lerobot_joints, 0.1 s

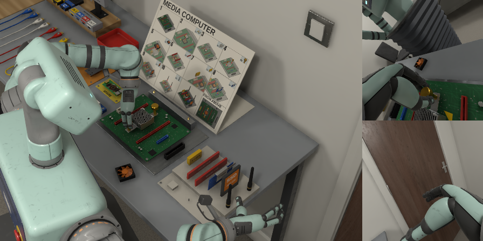R joints 1 13 -12 143 11 -72 111, 440 -176 257, 72 60 -35, 67 -74 11, 81, tips 13 -10 103, 18 89 104, 3 90 105. L joints 24 74 -34 90 143 -101 -76, 348 388 64, 0 0 -100, 45 89 0, 16, tips 12 -24 104, 18 -52 106, 3 -53 105. Torso joints 289. Base. Camera -85 -733 1306, 34 61 -72, 88 -48 1
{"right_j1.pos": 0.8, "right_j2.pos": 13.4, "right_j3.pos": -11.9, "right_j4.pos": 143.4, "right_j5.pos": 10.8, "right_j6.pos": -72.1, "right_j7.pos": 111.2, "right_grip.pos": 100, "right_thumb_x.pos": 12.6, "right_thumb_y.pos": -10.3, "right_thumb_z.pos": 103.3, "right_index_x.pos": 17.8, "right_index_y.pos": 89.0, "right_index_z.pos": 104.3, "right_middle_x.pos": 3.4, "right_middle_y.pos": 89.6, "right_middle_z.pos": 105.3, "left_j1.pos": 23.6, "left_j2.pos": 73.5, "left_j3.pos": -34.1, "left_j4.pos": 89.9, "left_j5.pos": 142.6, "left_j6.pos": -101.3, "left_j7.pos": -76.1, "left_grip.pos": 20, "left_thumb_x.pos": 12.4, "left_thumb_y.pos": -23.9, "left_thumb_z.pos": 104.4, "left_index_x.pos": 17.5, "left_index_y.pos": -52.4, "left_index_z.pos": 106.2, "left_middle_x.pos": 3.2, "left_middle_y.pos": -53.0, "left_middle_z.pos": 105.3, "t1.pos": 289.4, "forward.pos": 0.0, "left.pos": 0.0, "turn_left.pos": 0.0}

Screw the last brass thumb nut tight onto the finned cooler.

{"right_j1.pos": 0.8, "right_j2.pos": 13.5, "right_j3.pos": -11.9, "right_j4.pos": 143.5, "right_j5.pos": 10.8, "right_j6.pos": -72.1, "right_j7.pos": 111.2, "right_grip.pos": 100, "right_thumb_x.pos": 12.6, "right_thumb_y.pos": -10.3, "right_thumb_z.pos": 103.3, "right_index_x.pos": 17.8, "right_index_y.pos": 89.0, "right_index_z.pos": 104.3, "right_middle_x.pos": 3.4, "right_middle_y.pos": 89.6, "right_middle_z.pos": 105.3, "left_j1.pos": 26.7, "left_j2.pos": 72.0, "left_j3.pos": -36.4, "left_j4.pos": 88.4, "left_j5.pos": 143.6, "left_j6.pos": -107.4, "left_j7.pos": -78.3, "left_grip.pos": 17, "left_thumb_x.pos": 13.4, "left_thumb_y.pos": -23.9, "left_thumb_z.pos": 104.4, "left_index_x.pos": 17.6, "left_index_y.pos": -53.4, "left_index_z.pos": 106.2, "left_middle_x.pos": 3.2, "left_middle_y.pos": -54.0, "left_middle_z.pos": 105.3, "t1.pos": 289.4, "forward.pos": 0.0, "left.pos": 0.0, "turn_left.pos": 0.0}
